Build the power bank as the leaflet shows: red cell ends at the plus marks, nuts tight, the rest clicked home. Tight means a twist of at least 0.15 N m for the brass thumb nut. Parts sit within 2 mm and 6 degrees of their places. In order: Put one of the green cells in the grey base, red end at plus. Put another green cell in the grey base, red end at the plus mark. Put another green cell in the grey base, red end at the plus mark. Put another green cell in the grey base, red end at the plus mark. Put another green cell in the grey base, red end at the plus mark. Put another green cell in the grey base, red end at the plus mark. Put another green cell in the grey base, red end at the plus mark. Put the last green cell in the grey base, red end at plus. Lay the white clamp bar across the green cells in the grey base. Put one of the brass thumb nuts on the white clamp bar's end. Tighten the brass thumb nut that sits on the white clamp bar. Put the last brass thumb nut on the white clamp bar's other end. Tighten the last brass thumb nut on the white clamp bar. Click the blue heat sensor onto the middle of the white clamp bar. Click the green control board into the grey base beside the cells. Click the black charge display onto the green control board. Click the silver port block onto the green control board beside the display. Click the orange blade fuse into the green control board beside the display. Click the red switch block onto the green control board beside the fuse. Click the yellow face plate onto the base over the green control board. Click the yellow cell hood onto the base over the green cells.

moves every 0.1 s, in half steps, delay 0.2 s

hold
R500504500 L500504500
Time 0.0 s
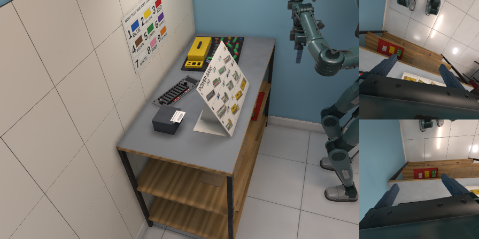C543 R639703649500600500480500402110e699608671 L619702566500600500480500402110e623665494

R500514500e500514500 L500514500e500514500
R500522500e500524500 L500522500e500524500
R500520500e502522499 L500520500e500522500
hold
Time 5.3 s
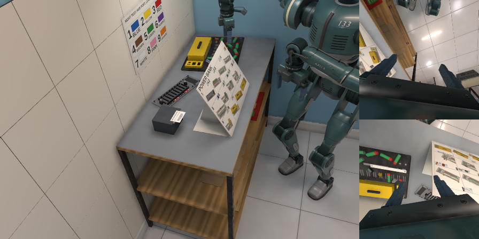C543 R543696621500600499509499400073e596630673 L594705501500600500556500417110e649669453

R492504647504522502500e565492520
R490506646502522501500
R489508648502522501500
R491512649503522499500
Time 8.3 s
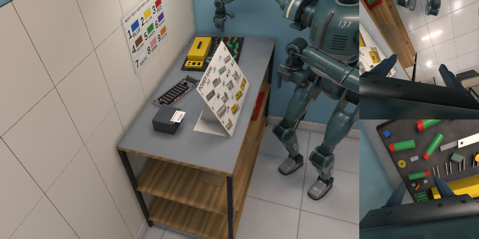C543 R543747719500600500464500407073e599656684 L594705501500600500556500417110e649669453

R500500500
hold
hold
R500510500
R500520500
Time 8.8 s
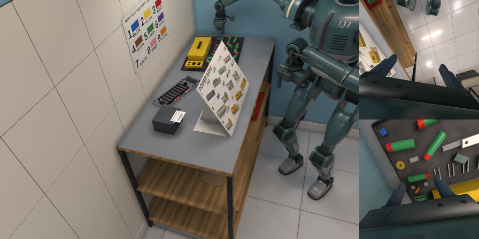C543 R543748719500600500464500407073e599656684 L594705501500600500556500417110e649669453

R498522499
R500520500
R502516501
R500512500
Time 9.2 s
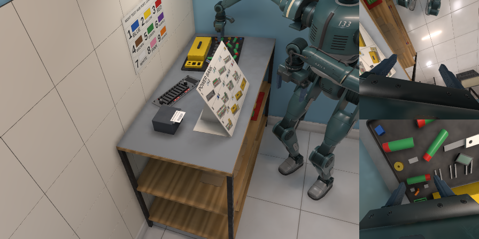C543 R543752719500600500464500407073e597658683 L594705501500600500556500417110e649669453

R500508500
R500506500
R500504500
hold
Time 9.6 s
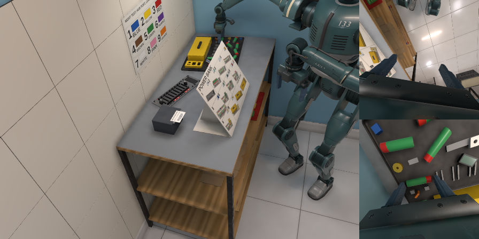C543 R543754719500600500464500407073e596659683 L594705501500600500556500417110e649669453

hold
hold
R500500500501500498485
hold
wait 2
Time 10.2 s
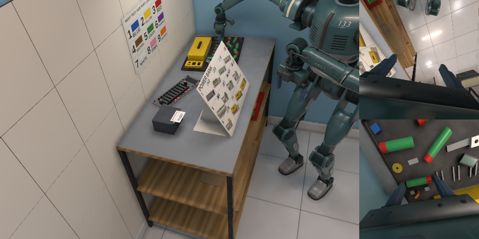C543 R543755719500600500464500407068e596660683 L594705501500600500556500417110e649669453

hold
hold
R500488500
R500466500
R501440498500504500500
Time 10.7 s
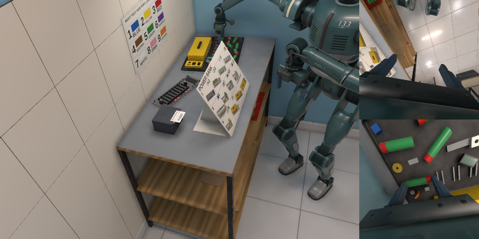C543 R543755719501600500464500407064e596660683 L594705501500600500556500417110e649669453

R502414496499510502500e532450506
R504404495499530502500
R507406490498560499500
R506420487498574499500
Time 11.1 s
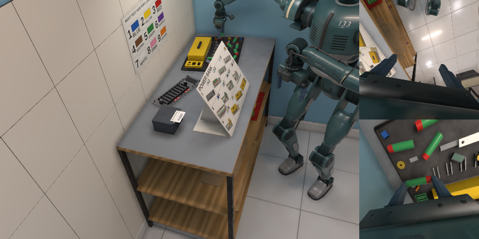C543 R543740719500600500458500409064e602650684 L594705501500600500556500417110e649669453

R506438487500570500500
R507454490499558502500
R506464492499546502500
R502478495498530499500
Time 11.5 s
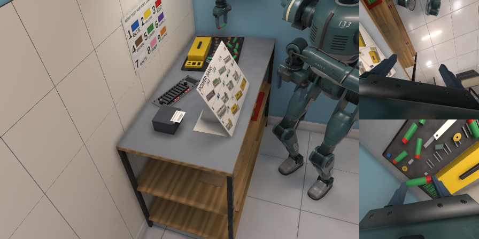C543 R545726716500600500424501435064e606642683 L594705501500600500556500417110e649669453

R501490498
R500498500500504500500
hold
hold
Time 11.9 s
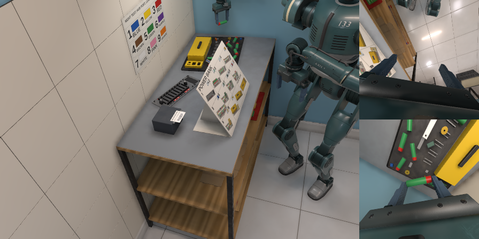C543 R545720715500600500411500455064e607639682 L594705501500600500556500417110e649669453

B502501501
B508504503
B518508507
B528512512
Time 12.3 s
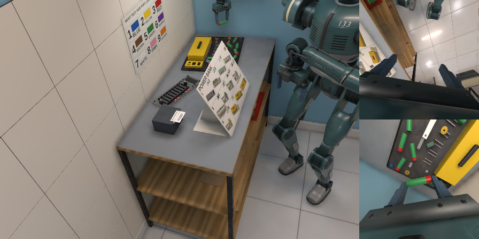C543 R545720715500600500410500456064e607638681 L594705500500600500556500417110e648669452

B536515516
B544519519
B550522521
B556524523
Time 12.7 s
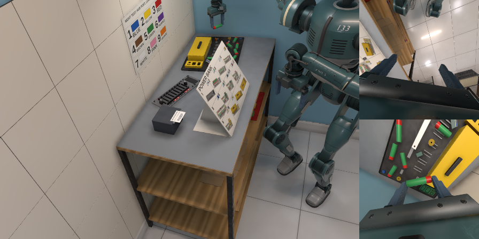C543 R532720698500600500412500452064e593638665 L589705486500600500559500419110e645669437

B560526525
B562528527
B564528528
B563528527
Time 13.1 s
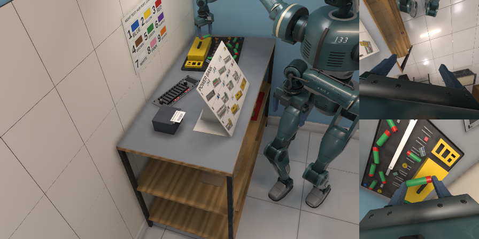C543 R509720666500600500416500446064e572638635 L581705458500600500565500424110e641669413

B560527526
B557525524
B554523523
B547520520
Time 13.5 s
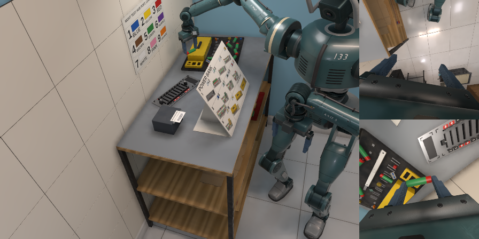C543 R487720627500600500420500439064e552638603 L576705426500600500570500429110e638669386

B540518518
B532514514
B523510510
B513505505
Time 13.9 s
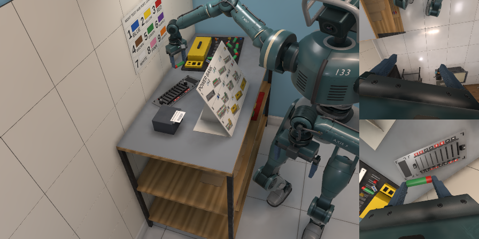C543 R473720599500600500424500435064e540638580 L573705403500600500574500433110e638669368

hold
hold
hold
hold
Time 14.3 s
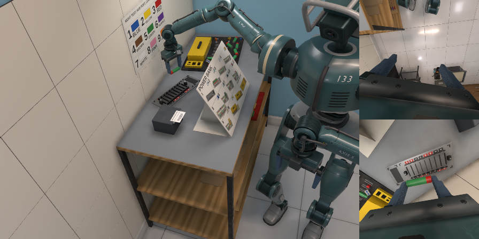C543 R470720592500600500425500434064e538638576 L572705397500600500575500434110e637669365

hold
R485496483500520500500
R469496465500542500500
R454512445500562500500
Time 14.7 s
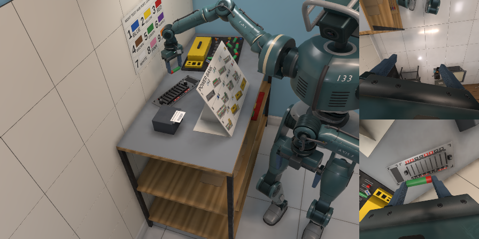C543 R469720592500600500424500435064e537638576 L572705398500600500575500434110e637669365

R445528435499580502500
R443538436499592502500
R447538442499598502500
R457536452500598500500
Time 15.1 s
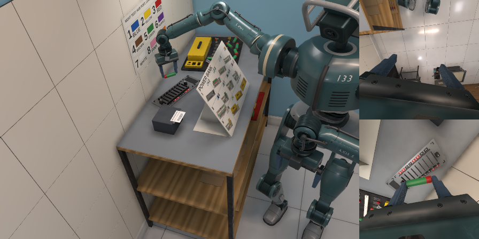C543 R459723580500600500402500480064e528643570 L572705398500600500575500434110e637669365

R466534465500594500500
R476542476500584503500
R484552485500566503500
R491556492500536500500
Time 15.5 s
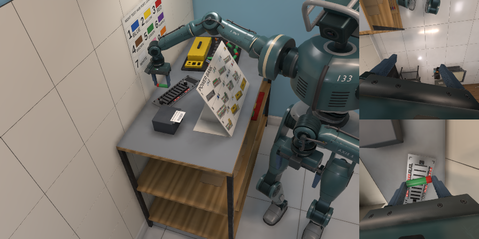C543 R451731571501600500412501548064e520651566 L572705398500600500575500434110e637669365

R497550497500512500500
R500530500
hold
R500500500
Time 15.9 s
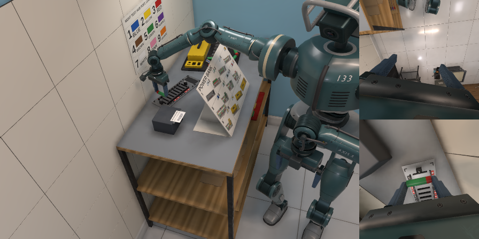C543 R449742569500600500426500567064e518658565 L572705398500600500575500434110e637669365

hold
R500500500
R502502504
R504504508
R505504509498502499500
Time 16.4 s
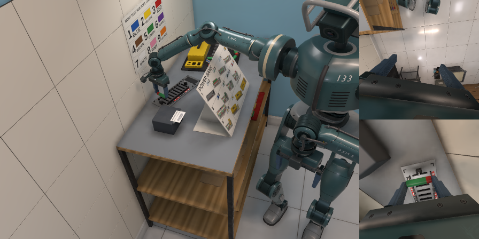C543 R449743569500600500425500567064e518658565 L572705398500600500575500434110e637669365

R505504509
R504514508
R500524503
R500522500
